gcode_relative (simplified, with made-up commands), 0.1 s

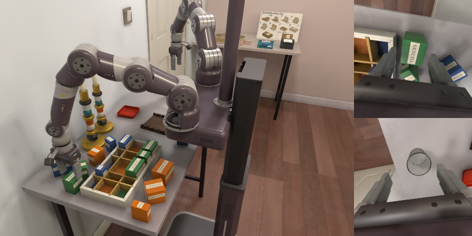R 353 -546 238, 0 0 -100, 0 100 0, 94. L 461 364 90, 0 0 -100, 100 -3 0, 66. Base. Camera -190 919 813, 29 -80 -53, -94 -35 1

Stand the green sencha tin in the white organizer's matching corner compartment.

T2 G91 G1 X-0.3 Y0.3 Z-7.8
